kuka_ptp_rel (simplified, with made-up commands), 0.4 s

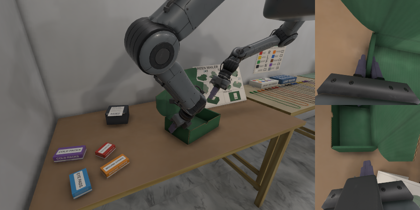R joints 31 49 -76 109 -35 -26 17, 343 -91 127, 17 49 -85, 96 11 25, 0. L joints 29 48 -103 101 22 -56 -100, 336 225 34, 53 5 -85, 2 -100 -5, 15. Torso joints 619. Base. Camera -126 684 461, 72 -56 -41, -62 -78 -1

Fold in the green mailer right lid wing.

R: PTP_REL {A1 8.40, A2 -5.26, A3 3.46, A4 -16.07, A5 -11.52, A6 21.51, A7 9.82}
R: GRIP(0.3)
L: PTP_REL {A1 0.04, A2 0.07, A3 -0.09, A4 0.20, A5 0.12, A6 -0.10, A7 -0.09}
L: GRIP(6.1)
SET_torso({t1 -0.9})
